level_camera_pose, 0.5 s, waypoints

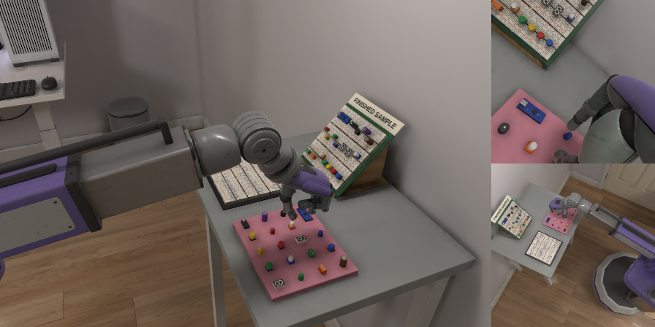R 111 508 586, 0 100 0, 93 0 36, 11, tips 15 25 122, 15 66 123, 6 36 87, -9 31 78, -18 32 70. Camera 1379, 0 56 83, 100 1 0
R528627396500600500593500536011t500500500i500500500m500500500r500500500l500500500

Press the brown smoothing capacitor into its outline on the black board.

R542629377500600500593500536011t500501500i500502500m500501500r500500501l501500500
